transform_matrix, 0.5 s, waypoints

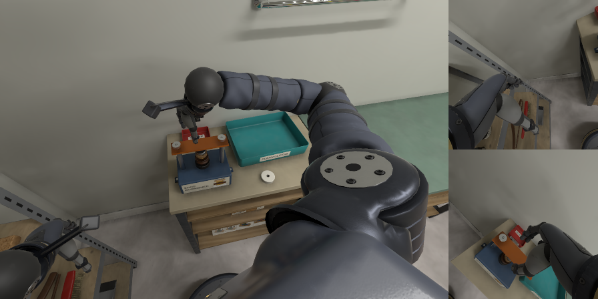R 467 -253 290, 0 0 -100, 96 -26 0, 60, tips 15 9 124, 24 82 126, 6 85 125, -10 40 66, -21 39 60. L 420 120 201, 0 0 -100, -100 0 0, 96, tips 15 12 123, 21 -106 124, 4 -106 125, -13 -107 122, -28 -104 102. Base. Head -43 50. Camera 106 -53 685, 47 -44 -77, -68 -73 0
right matrix: 0.262 0.965 0.001 0.467 0.965 -0.262 0.003 -0.253 0.004 0.001 -1.000 0.290; gripper: 0.060; thumb: 0.015 0.009 0.124; index: 0.024 0.082 0.126; middle: 0.006 0.085 0.125; ring: -0.010 0.040 0.066; little: -0.021 0.039 0.060
left matrix: 0.001 -1.000 0.002 0.420 -1.000 -0.001 0.002 0.120 -0.002 -0.002 -1.000 0.201; gripper: 0.096; thumb: 0.015 0.012 0.123; index: 0.021 -0.106 0.124; middle: 0.004 -0.106 0.125; ring: -0.013 -0.107 0.122; little: -0.028 -0.104 0.102
base: 0.000 0.000 0.000
head: -0.750 0.876

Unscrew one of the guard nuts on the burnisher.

right matrix: 0.603 0.797 -0.001 0.441 0.797 -0.603 0.003 -0.345 0.002 -0.002 -1.000 0.250; gripper: 0.039; thumb: 0.015 0.020 0.124; index: 0.024 0.073 0.126; middle: 0.006 0.073 0.125; ring: -0.010 0.041 0.066; little: -0.021 0.039 0.061
left matrix: 0.001 -1.000 0.002 0.421 -1.000 -0.001 0.002 0.120 -0.002 -0.002 -1.000 0.201
